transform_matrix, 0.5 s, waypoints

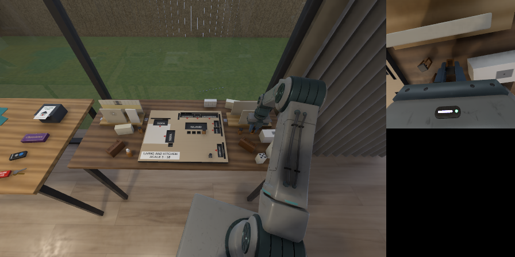R 654 -1 48, 0 0 -100, 20 -98 0, 19. Base. Camera -4 173 777, 60 19 -78, 30 -95 0
matrix: 0.979 0.204 -0.004 0.654 0.204 -0.979 0.003 -0.001 -0.003 -0.003 -1.000 0.048; gripper: 0.019
base: 0.000 0.000 0.000

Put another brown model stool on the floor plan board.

matrix: 0.977 0.213 -0.004 0.624 0.213 -0.977 0.003 0.093 -0.003 -0.004 -1.000 0.114; gripper: 0.012
